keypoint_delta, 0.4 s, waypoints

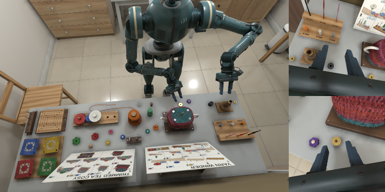R 225 990 464, 38 73 -57, -82 -2 -57, 40. L 477 822 424, 7 71 -70, -100 1 -10, 40. Base. Camera 1052, -2 90 44, 100 2 0

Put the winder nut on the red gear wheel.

R527532479491498485484499496 L500500500
